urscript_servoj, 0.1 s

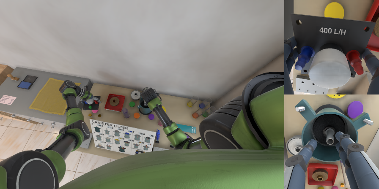R joints -17 -11 109 -17 -64 -150, 439 -136 150, -4 3 -100, -98 17 4, 36, tips 0 -38 154, 12 16 156, -12 15 157. L joints 15 23 61 35 -104 62, 563 286 111, 0 0 -100, -26 -97 0, 113, tips 0 64 146, 12 -66 147, -12 -66 147. Torso joints 759. Base. Head -14 63. Camera 96 -15 984, 44 -11 -89, -25 -97 0
servoj([-0.2953, -0.1956, 1.9110, -0.2917, -1.1203, -2.6202]) # right
rq_move(182) # right
set_thumb([0.000, -0.038, 0.154]) # right
set_index([0.012, 0.016, 0.156]) # right
set_middle([-0.012, 0.015, 0.157]) # right
servoj([0.2586, 0.3954, 1.0707, 0.6080, -1.8099, 1.0907]) # left
rq_move(26) # left
set_thumb([0.000, 0.064, 0.146]) # left
set_index([0.012, -0.066, 0.147]) # left
set_middle([-0.012, -0.066, 0.147]) # left
set_torso([0.759])
set_base([0.000, 0.000, 0.0000])
set_head([-0.2505, 1.0972])

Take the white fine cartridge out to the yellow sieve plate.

servoj([-0.2935, -0.1875, 1.9953, -0.2783, -1.2113, -2.6508]) # right
rq_move(177) # right
set_thumb([0.000, -0.040, 0.154]) # right
set_middle([-0.012, 0.016, 0.157]) # right
servoj([0.2582, 0.3948, 1.0752, 0.6081, -1.8131, 1.0935]) # left
rq_move(57) # left
set_thumb([0.000, 0.019, 0.146]) # left
set_index([0.012, -0.030, 0.149]) # left
set_middle([-0.012, -0.030, 0.149]) # left
set_base([0.000, 0.000, -0.0001])
set_head([-0.2493, 1.0971])
